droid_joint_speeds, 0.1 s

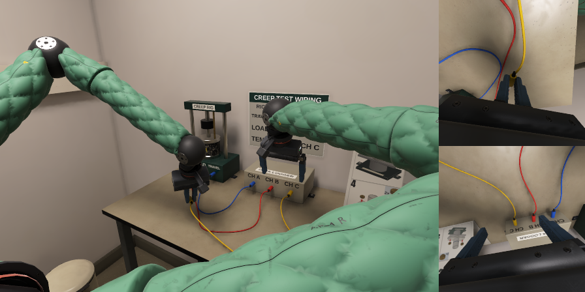R joints 129 59 -122 113 -85 76 -123, 747 -359 1041, 27 -3 -96, 12 99 1, 110. L joints 129 9 -122 114 103 -70 136, 635 -80 951, 25 24 -94, -68 73 1, 12. Torso joints 546. Base. Camera 22 -505 1388, 84 42 -33, 44 -90 -4

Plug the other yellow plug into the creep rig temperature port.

[0.01, 0.01, 0.00, 0.01, 0.00, 0.01, 0.00, 0.00, -0.01, 0.43, -0.20, 0.01, -0.34, 0.26, -1.11, 1.00, -0.003, 0.000, 0.000, 0.00]
